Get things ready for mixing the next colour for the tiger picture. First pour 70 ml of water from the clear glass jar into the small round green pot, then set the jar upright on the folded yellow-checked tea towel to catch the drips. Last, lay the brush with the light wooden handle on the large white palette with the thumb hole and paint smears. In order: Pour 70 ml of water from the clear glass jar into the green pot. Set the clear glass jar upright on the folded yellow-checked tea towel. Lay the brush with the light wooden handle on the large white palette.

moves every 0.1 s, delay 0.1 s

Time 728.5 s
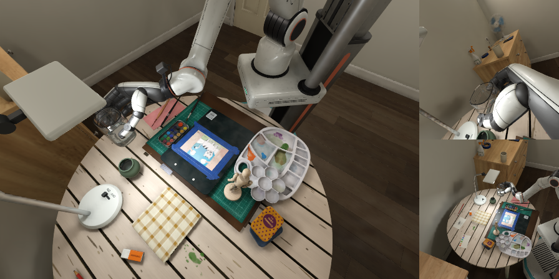C560 R424607326448538423417499556073t520520677i529613678m506614678r482614673l461611655e533503394

R501498502500500500500
Rt503539492
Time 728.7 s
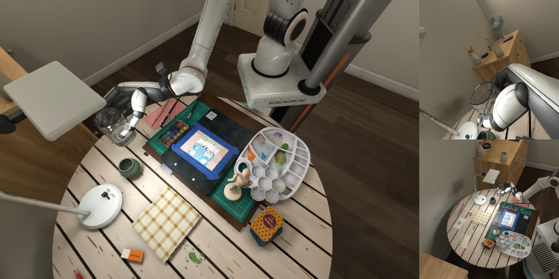C560 R423607326448538423417499556073t520520677i529613678m506614678r482614673l461611655e533503394

hold
hold
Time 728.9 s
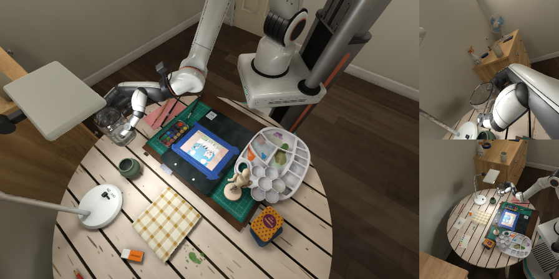C560 R424607326448538423417499556073t520520677i529613678m506614678r482614673l461611655e533503394

hold
R501497501
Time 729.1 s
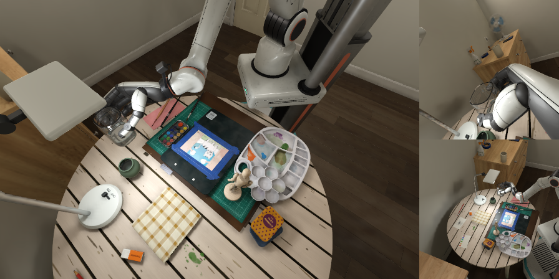C560 R424607326448538423417499556073t520520677i529613678m506614678r482614673l461611655e533503394

hold
hold
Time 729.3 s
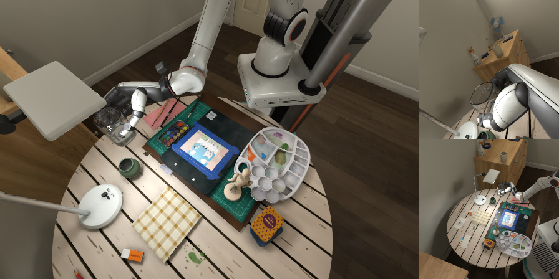C560 R424607326448538423417499556073t520520677i529613678m506614678r482614673l461611655e533503394

R501498501499499500500
R505498495499497500500t504539492
